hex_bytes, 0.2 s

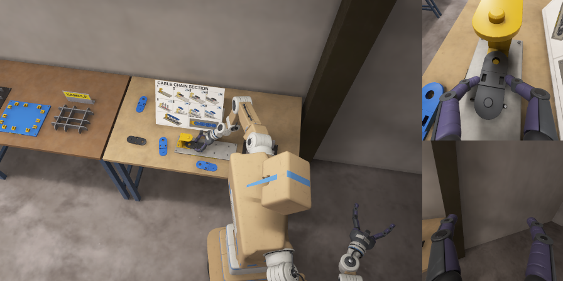R 628 1365 425, 60 7 80, 80 -8 -59, 126, tips 0 -74 146, 0 74 147. L -115 1865 1035, -71 71 -3, -5 0 100, 44, tips 0 30 145, 0 -30 145. Base. Camera 1895, -1 87 50, 100 1 0

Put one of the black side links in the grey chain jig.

8008008008008008000008008008008008008007E27F07FC800800800C4E800800800800800800800800800
